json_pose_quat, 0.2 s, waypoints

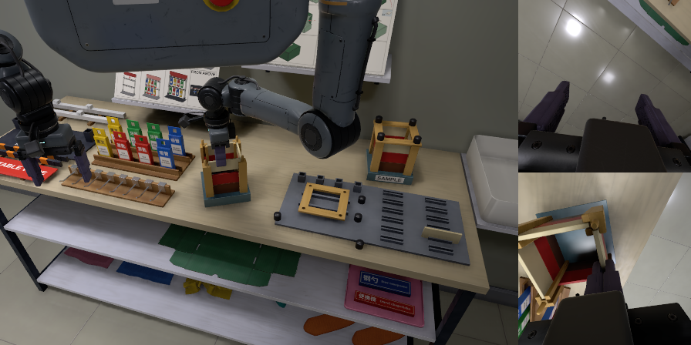R 320 -33 939, 0 0 -100, -100 -8 0, 5. L 150 320 1050, 0 0 -100, 0 -100 0, 94. Base. Camera -544 -45 1555, 79 -9 -61, -12 -99 -1
{"right": {"position": [0.320, -0.033, 0.939], "rotation": [0.001, 0.735, -0.678, 0.000], "gripper": 0.005}, "left": {"position": [0.150, 0.320, 1.050], "rotation": [0.000, -1.000, 0.000, 0.000], "gripper": 0.094}, "base": [0.000, 0.000, 0.000]}

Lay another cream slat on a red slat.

{"right": {"position": [0.320, -0.033, 0.928], "rotation": [0.000, 0.735, -0.678, -0.001], "gripper": 0.000}}
